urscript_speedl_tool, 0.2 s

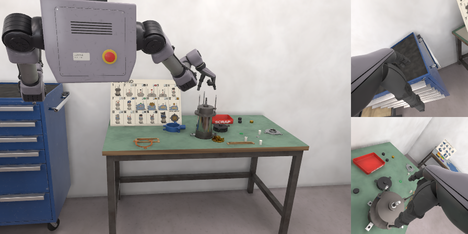R 211 339 1684, 0 100 0, 95 0 30, 70, tips 15 -11 123, 26 105 125, 5 44 77, -11 40 66, -27 37 59. L -751 240 1459, 0 100 0, 32 0 -95, 96, tips 15 12 123, 26 -105 124, 5 -106 125, -16 -106 122, -40 -102 103. Base. Camera 653, 1 30 95, 100 -4 0

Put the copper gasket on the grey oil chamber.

speedl(in_tool([0.000, 0.000, 0.000, 0.00, 0.00, 0.00]), a=5) # right
rq_move(66) # right
set_thumb([0.000, 0.000, 0.000]) # right
set_index([0.000, 0.000, 0.000]) # right
set_middle([0.000, 0.000, -0.023]) # right
set_ring([0.000, 0.000, 0.000]) # right
set_little([0.000, 0.000, 0.000]) # right
speedl(in_tool([0.000, 0.000, 0.000, 0.00, 0.00, 0.00]), a=5) # left
rq_move(0) # left
set_thumb([0.000, 0.000, 0.000]) # left
set_index([0.000, 0.000, 0.000]) # left
set_middle([0.000, 0.000, 0.000]) # left
set_ring([0.000, 0.000, 0.000]) # left
set_little([0.000, 0.000, 0.000]) # left
set_base([0.000, 0.000, 0.00])
